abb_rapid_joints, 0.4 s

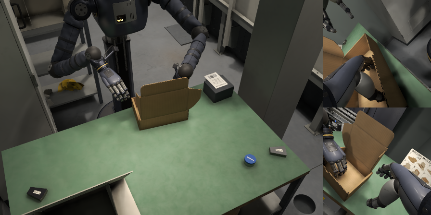R joints 21 37 -17 127 35 -77 31, 519 -186 157, 21 21 -96, 95 17 25, 78, tips 15 1 124, 21 93 125, 4 93 125, -13 94 121, -28 95 107. L joints 59 24 -69 75 90 -62 -61, 555 24 16, 11 -3 -99, 14 99 -1, 82, tips 14 2 124, 21 -96 125, 4 -95 125, -13 -97 121, -27 -95 107. Torso joints 761. Base. Camera 1567 -478 1150, -63 30 -71, 43 90 0
T_ROB_R: MoveAbsJ [21.0,37.4,-16.6,126.9,35.0,-77.0,30.5], vmax, fine, tool0;
T_ROB_R: g_MoveTo 77.5;
T_ROB_R: Set_thumb [14.6,0.7,124.2];
T_ROB_R: Set_index [21.1,93.4,124.9];
T_ROB_R: Set_middle [4.1,92.9,125.4];
T_ROB_R: Set_ring [-13.0,93.7,121.3];
T_ROB_R: Set_little [-28.1,95.2,107.0];
T_ROB_L: MoveAbsJ [58.7,23.8,-69.4,74.8,89.7,-62.4,-61.5], vmax, fine, tool0;
T_ROB_L: g_MoveTo 82.3;
T_ROB_L: Set_thumb [13.7,2.1,123.9];
T_ROB_L: Set_index [20.5,-95.8,124.9];
T_ROB_L: Set_middle [4.2,-94.6,125.2];
T_ROB_L: Set_ring [-12.8,-96.8,121.5];
T_ROB_L: Set_little [-27.0,-95.4,106.8];
Set_torso [761.0];
Set_base [0.0,0.0,0.0];

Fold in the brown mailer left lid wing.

T_ROB_R: MoveAbsJ [21.0,37.4,-16.6,127.1,34.9,-77.1,30.6], vmax, fine, tool0;
T_ROB_R: Set_thumb [14.7,0.7,124.2];
T_ROB_R: Set_index [21.2,93.2,124.9];
T_ROB_R: Set_middle [4.1,93.1,125.4];
T_ROB_R: Set_ring [-13.0,93.8,121.3];
T_ROB_R: Set_little [-28.1,95.3,107.1];
T_ROB_L: MoveAbsJ [62.9,28.9,-69.3,87.0,87.3,-62.8,-52.9], vmax, fine, tool0;
T_ROB_L: g_MoveTo 83.2;
T_ROB_L: Set_thumb [15.2,2.5,124.0];
T_ROB_L: Set_index [20.6,-94.9,125.2];
T_ROB_L: Set_middle [4.2,-95.6,125.2];
T_ROB_L: Set_ring [-12.8,-96.9,121.5];
T_ROB_L: Set_little [-27.8,-96.5,106.0];
